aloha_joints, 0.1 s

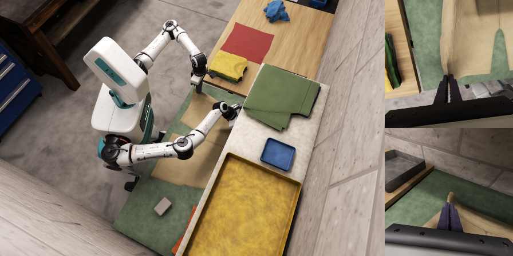R joints 94 -8 -105 57 -127 63 -100, 699 76 75, 75 0 -66, 0 -100 -1, 3. L joints 104 64 -91 120 -78 96 -143, 380 269 100, 0 -2 -100, -33 -95 2, 7. Torso joints 238. Base. Camera 447 -559 1298, -6 43 -90, 99 11 -1
[1.812, 1.122, -1.588, 2.094, -1.368, 1.671, -2.489, 0.05, 1.637, -0.138, -1.828, 0.989, -2.213, 1.093, -1.746, 0.02, 0.238, 0.000, 0.000, 0.000]

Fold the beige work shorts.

[1.869, 1.082, -1.579, 2.087, -1.294, 1.692, -2.447, 0.06, 1.670, -0.105, -1.821, 1.045, -2.204, 1.132, -1.732, 0.01, 0.238, 0.000, 0.000, 0.000]
